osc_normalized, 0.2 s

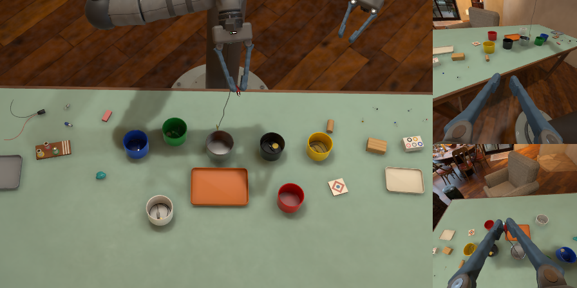R 590 -293 1192, 77 -24 -59, -30 -95 0, 8. L 424 228 943, 45 -79 -42, -88 -47 -5, 23. Camera 1294 -753 2422, -41 24 -88, 45 89 3

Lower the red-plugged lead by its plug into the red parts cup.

[0.155, 0.049, 0.000, 0.003, 0.007, 0.021, 0.90, 0.000, 0.000, 0.000, 0.000, 0.000, 0.000, 0.63]
